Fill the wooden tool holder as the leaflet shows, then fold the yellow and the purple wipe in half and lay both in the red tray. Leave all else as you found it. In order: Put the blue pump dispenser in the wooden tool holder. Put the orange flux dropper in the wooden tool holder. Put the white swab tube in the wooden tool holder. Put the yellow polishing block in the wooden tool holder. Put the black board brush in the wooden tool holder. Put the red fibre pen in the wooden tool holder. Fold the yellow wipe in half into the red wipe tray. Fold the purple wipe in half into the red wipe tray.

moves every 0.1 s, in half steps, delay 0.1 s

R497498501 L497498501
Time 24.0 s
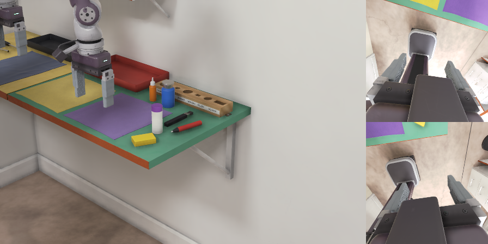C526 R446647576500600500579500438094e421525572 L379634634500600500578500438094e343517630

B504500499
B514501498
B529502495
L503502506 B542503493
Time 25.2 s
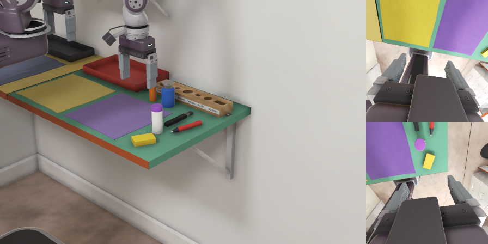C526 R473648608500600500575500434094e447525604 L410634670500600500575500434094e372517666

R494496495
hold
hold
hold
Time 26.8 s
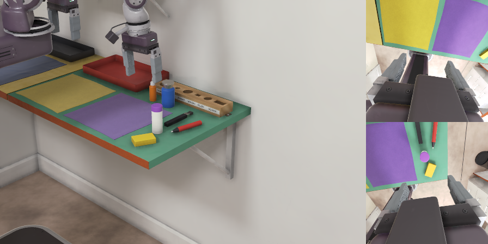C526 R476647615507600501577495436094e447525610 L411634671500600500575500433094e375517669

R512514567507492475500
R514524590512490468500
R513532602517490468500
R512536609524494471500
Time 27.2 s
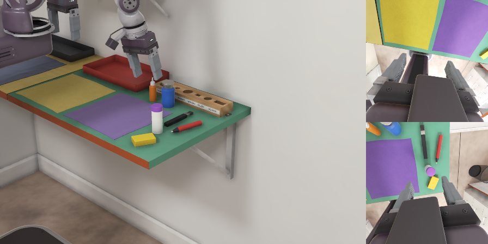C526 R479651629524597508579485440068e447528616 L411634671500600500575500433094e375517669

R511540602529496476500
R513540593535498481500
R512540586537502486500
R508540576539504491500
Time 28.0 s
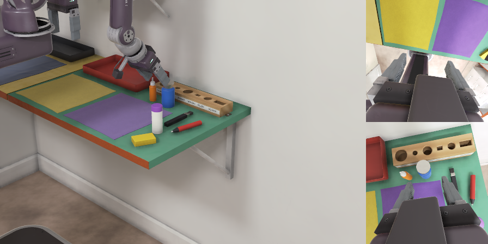C526 R484668662542579545575498433068e455553633 L411634671500600500575500433094e375517669

R499504506505500498500
R497498501
hold
hold
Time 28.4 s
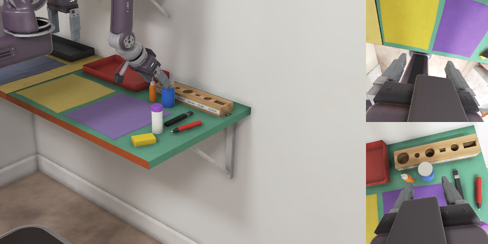C526 R484670664543576548574500433068e456557634 L411634671500600500575500433094e375517669

hold
hold
R497496501
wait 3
R507514510
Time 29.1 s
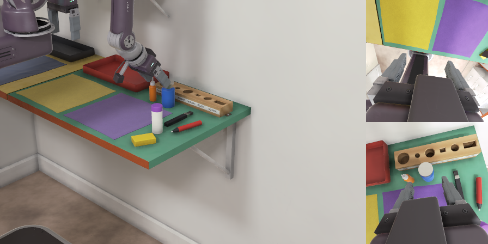C526 R484670664543576548575500433068e456557634 L411634671500600500575500433094e375517669

R518530519
R523540526
R523540528499500502500
R520536524
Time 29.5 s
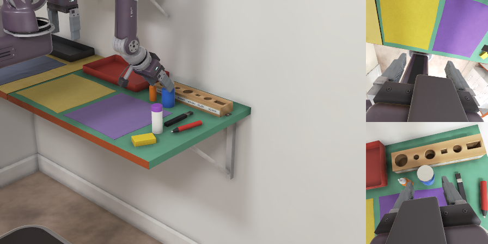C526 R487676668543576548575500433068e458563636 L411634671500600500575500433094e375517669

R515530520500498500500
R509520513
R505512509
R500506504
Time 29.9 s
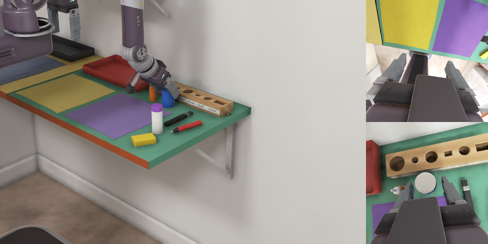C526 R492682672542577548575500434068e459570639 L411634671500600500575500433094e375517669

hold
hold
R498498499500500500460
R498498499500500500460
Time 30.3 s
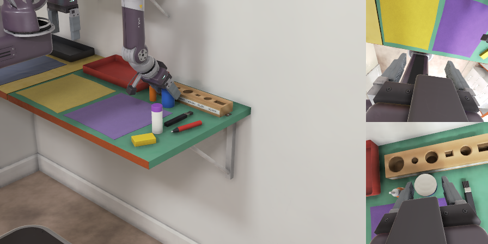C526 R492684673542577548575500434068e459571639 L411634671500600500575500433094e375517669

R498498499500500500460
R497498501500500500460
R497494501500500500490
R497476501500500500490
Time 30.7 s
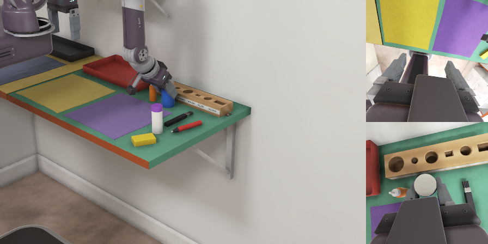C526 R492684673542577548575501434042e459571639 L411634671500600500575500433094e375517669

R497454501501500498490
R498432505
R497416512502500496500
R496408524502500495500
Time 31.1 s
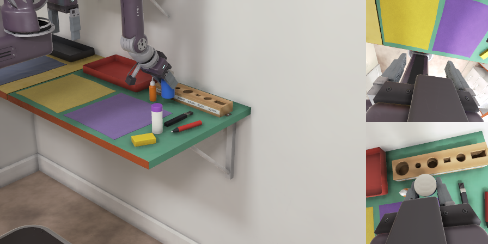C526 R492673674543576548575500434042e458563639 L411634671500600500575500433094e375517669

R493410536502500495500
R490424557
R488446576502500496500
R489490583500500500500
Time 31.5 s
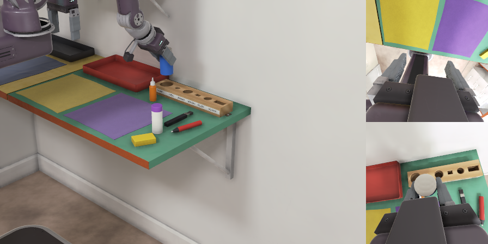C526 R490656683545575549575499434042e450548640 L411634671500600500575500433094e375517669

R492528580501500503500
R497558560500500504500
R502568540498500504500
R501560522
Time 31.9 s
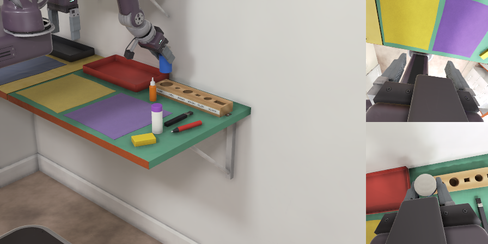C526 R489664698544576548575500433042e447554650 L411634672500600500575500433094e375517669

R501542512
R500522504
R498506499
hold
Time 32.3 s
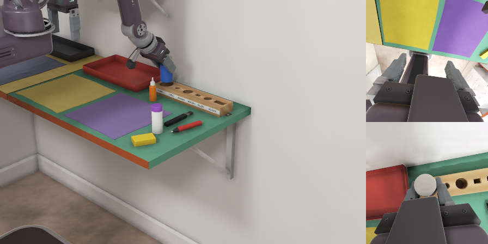C526 R490672701543576548575500434042e448563654 L411634671500600500575500433094e375517669

hold
hold
R496502498499502502500
R496506498
R496508498500500500500
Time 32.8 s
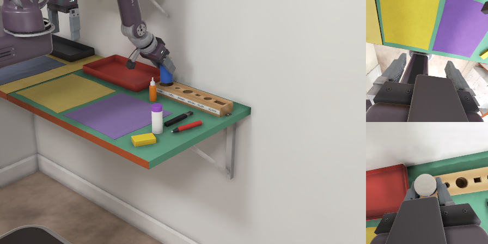C526 R490673700543577548574500433042e448564654 L411634671500600500575500433094e375517669

R496510498
R496510498
R498508499
R498508499
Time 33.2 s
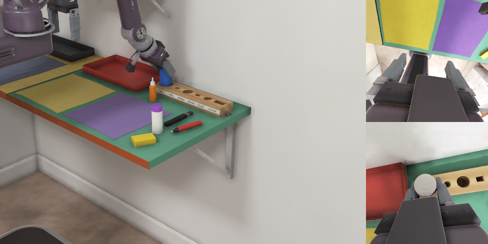C526 R490675700543577548574500433042e449566654 L411634671500600500575500433094e375517669

R496510498
R496510498
R498508499
R498508499
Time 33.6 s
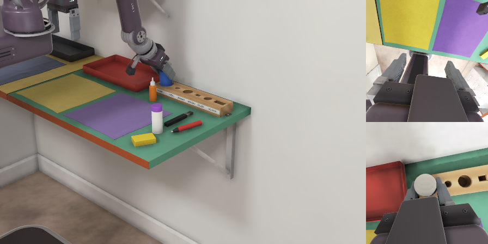C526 R490678700543576548574500433042e449568655 L411634671500600500575500433094e375517669

R498508499
R496508498
R496508498
R496508498
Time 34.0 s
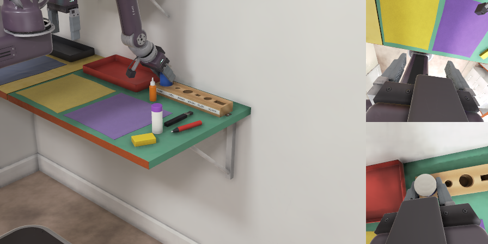C526 R490680700543576548574500433042e449570655 L411634671500600500575500433094e375517669

R498506499
R498502499
hold
hold
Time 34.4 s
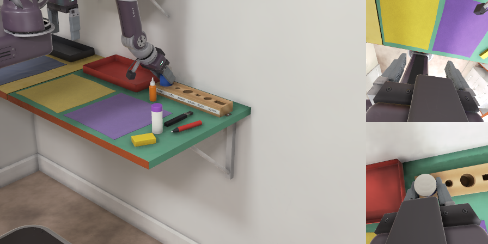C526 R490682700543576548574500433042e450572655 L411634671500600500575500433094e375517669

R498500499500500500511
hold
R498500499
hold
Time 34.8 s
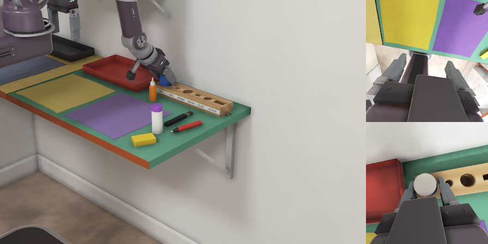C526 R490682700543577548574500433053e450572655 L411634671500600500575500433094e375517669

R496496498
R487480490
R477462479
R470448469
R467444466500500500495
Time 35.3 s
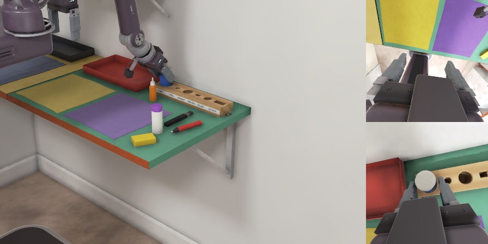C526 R487678698543577548574500433053e449568654 L411634671500600500575500433094e375517669

R464446458
R458454448498498499500
R451476434
R447498423
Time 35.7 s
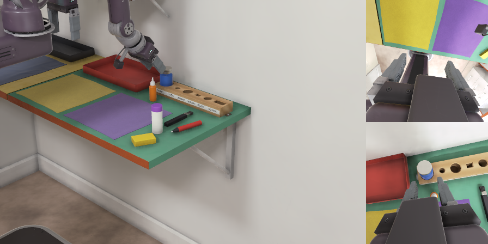C526 R480667689543577548575500434048e445556650 L411634671500600500575500433094e375517669

R456516436500502500500
R471524456
R484520477
hold
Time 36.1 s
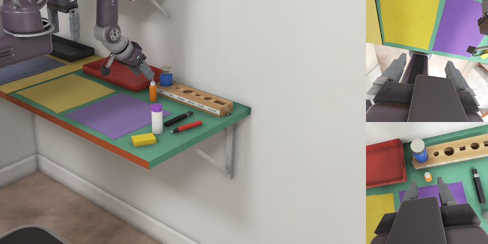C526 R472670676543577548574500433048e445556646 L411634671500600500575500433094e375517669

hold
hold
hold
R507514510
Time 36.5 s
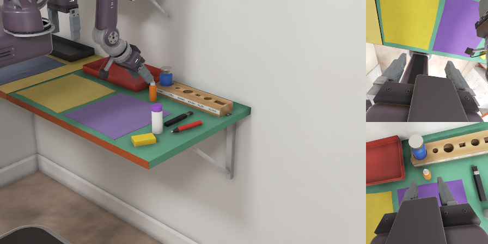C526 R471671675543577548574500433048e446557646 L411634671500600500575500433094e375517669

R517530521
R521540527501498503500
R523540528
R521536522
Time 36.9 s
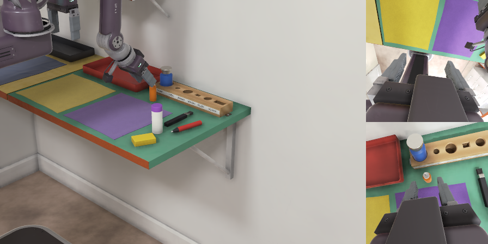C526 R474676679542577548575500434048e447563648 L411634671500600500575500433094e375517669

R514528517
R509520513
R507512510
R502506505
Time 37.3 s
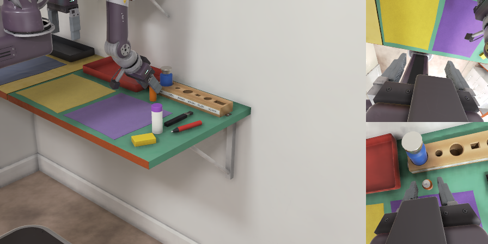C526 R478683683542577548575501434048e449570650 L411634671500600500575500433094e375517669

hold
hold
R498498499500500500460
R498498499500500500460
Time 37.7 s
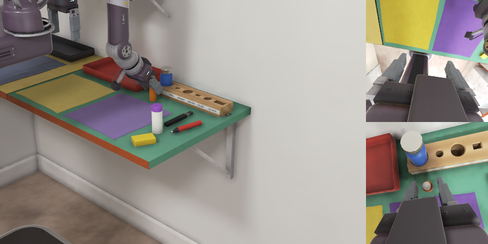C526 R479684684542577548575501434048e449571650 L411634671500600500575500433094e375517669

R498498499500500500460
R498498499500500500477
R498494499
R501474498
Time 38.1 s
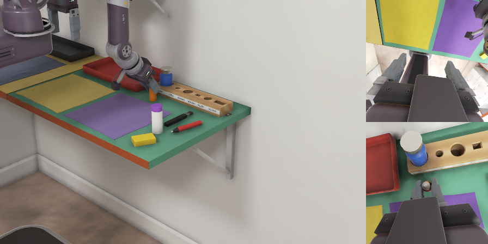C526 R479684683542577548575501434022e450571650 L411634671500600500575500433094e375517669

R507454494500502500500
R534446483499508502500
R564450470498516504500
R584464459498520504500
